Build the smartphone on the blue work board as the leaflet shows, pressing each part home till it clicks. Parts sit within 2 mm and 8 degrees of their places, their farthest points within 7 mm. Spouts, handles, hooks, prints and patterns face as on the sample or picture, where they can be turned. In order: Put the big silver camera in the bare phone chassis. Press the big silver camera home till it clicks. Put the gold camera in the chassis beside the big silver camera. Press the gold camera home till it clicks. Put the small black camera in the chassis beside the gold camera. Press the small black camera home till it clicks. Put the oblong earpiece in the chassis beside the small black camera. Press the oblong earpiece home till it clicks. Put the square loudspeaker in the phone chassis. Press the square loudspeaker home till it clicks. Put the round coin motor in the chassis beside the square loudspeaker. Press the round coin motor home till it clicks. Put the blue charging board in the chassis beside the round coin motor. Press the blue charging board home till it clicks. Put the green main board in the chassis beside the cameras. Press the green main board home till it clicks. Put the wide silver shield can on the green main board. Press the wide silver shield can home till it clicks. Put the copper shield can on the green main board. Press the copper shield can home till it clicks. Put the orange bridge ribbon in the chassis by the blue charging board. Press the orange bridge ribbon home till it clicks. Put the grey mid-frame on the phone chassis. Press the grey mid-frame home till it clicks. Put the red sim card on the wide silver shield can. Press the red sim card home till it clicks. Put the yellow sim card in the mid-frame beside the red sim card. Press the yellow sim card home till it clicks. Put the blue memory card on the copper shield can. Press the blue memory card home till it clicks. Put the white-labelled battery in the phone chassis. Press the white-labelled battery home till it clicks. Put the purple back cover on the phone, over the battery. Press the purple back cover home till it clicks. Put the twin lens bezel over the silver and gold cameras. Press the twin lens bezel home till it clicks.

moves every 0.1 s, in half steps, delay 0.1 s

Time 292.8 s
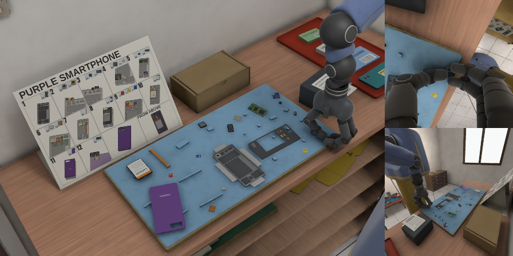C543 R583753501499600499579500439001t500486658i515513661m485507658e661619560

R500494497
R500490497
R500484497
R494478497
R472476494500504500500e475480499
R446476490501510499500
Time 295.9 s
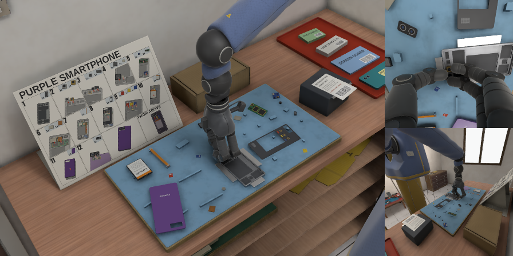C543 R505752492500600499544500410001t500486658i515513661m485507658e587619547

hold
R500496497t500502499i500496498
Rt500499500i500499500
R500494497t500498500i500502500m500502500
Rt500497500i500503500m500503500
Rt500496500i500505500m500508500
R500494500501500499500m500507501
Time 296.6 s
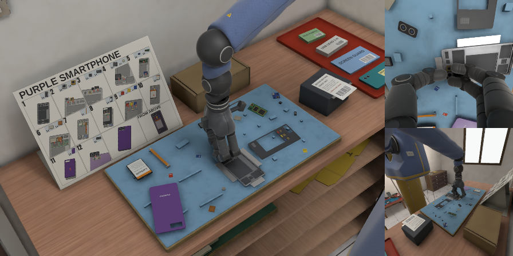C543 R505751492499600499544500410006t500484658i515514661m485509658e587619547

R506488506509500492500m500506501
R508484512516500485500m500503501e451464472
R507488513519500482500m500502501e430452456
R508494514520500481500i500500499e428446450
R511498514520500481500e431460450
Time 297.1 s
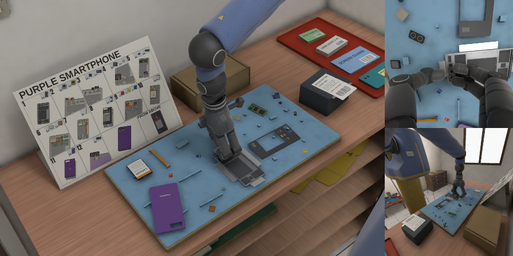C543 R507749496510599511545505411013t500482658i515517661m485516660e574609538

R511498514519500482500e436466450
R505500509512500489500e450474459
R501502501e477480478
R501508499
R503516494
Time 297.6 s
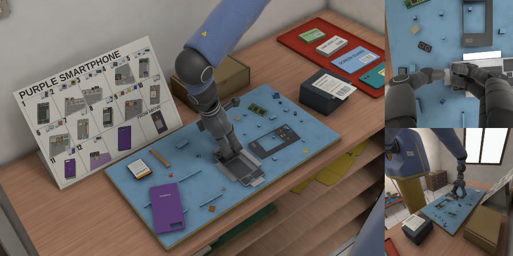C543 R509750499520596521545510411013t500481658i515517660m485517660e564602530

R503522494
R502528496m500503503
R501524499m500505506
R499518501
R496502501t500500501m500507509
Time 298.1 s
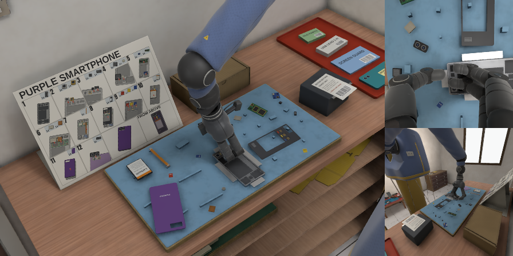C543 R509752498519596520546509412010t500482658i515517660m485512652e564604531

R494484503m500508510
R496476501m500510511
R500474497m500509508
Rm500503503
R502492496m500497497
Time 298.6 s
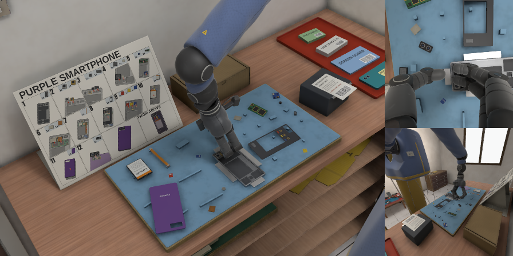C543 R508748499520596521546510412016t500481659i515517660m485522665e564601530

Rm500495495
hold
Rm500498498
hold
R496498490496500507500t500494500i500506501m500505500
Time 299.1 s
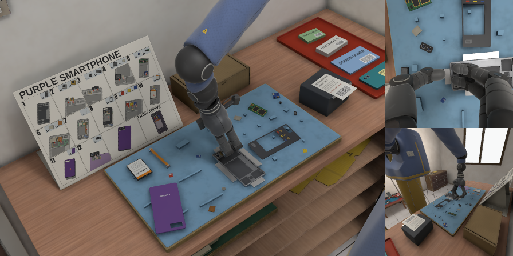C543 R509748499520596521545510411014t500481659i515517660m485518660e564601530

R489500480484500518500e550510538
R488504476474500525500i500505500e579518557
R485504473471500528500
R488502478477500522500
hold
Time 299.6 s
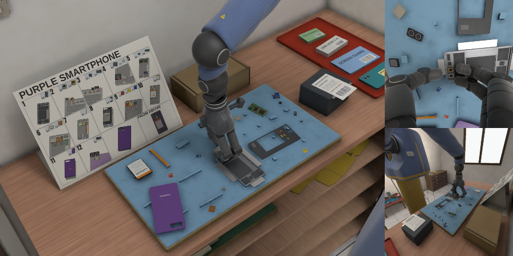C543 R505749493501600501544501410025t500476659i515523660m485523660e581605542

R496498493
R497498494499500501500
hold
hold
hold
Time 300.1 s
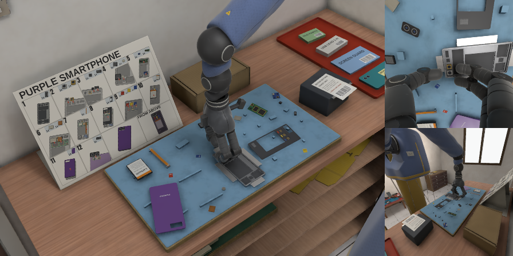C543 R505749492499600500544500410025t500475659i515523660m485523660e583606543

hold
R500500497
hold
hold
R501498499
hold
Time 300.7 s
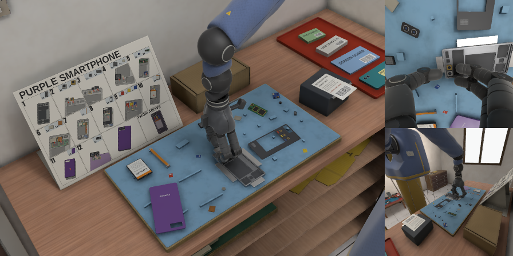C543 R505749492499600500544500410025t500475659i515523660m485523660e583606543

hold
hold
R499496499500504500500
R497496506498522507500
R497500514495544515500
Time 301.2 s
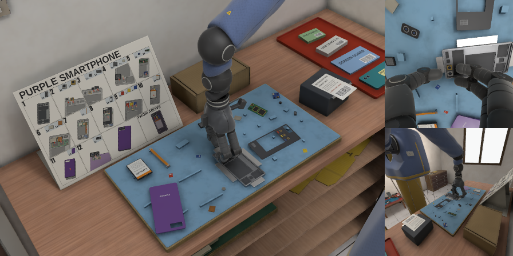C543 R504749493497600499537500407025t500475659i515523660m485523660e586607545

R498502518495552518500
R497500520497554517500e554530528
R495500518498554518500e545524521
R494500514501550518500
R497502506503530511500
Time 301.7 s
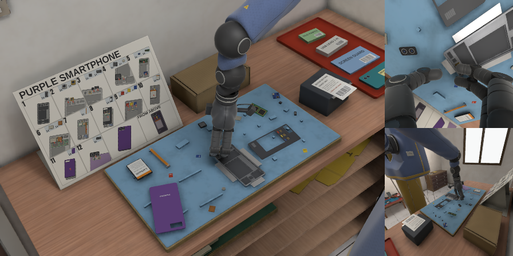C543 R503750499481598502487500401025t500475659i515523660m485523660e598615551

R500504500
R499510496500500500500
R499518496
R500528497
R500538497i500502504
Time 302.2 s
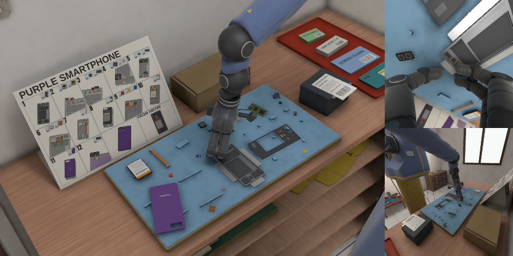C543 R502752498480598503483499401024t500475659i515520654m485523660e598618552

R500536500i500503507
Ri500506511
Ri500507513
R504526504i500508514m500502501
R506506506i500509515e504502502
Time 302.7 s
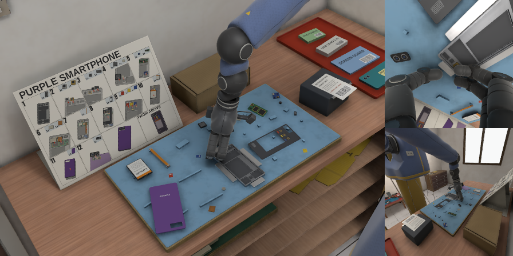C543 R502753498480598501483498401022t500475659i515518652m485522660e598619552

R505486509i500510516e510484502
R504480504i500510513
R501480499i500509509
R500488494m500499500
R500494494i500504502
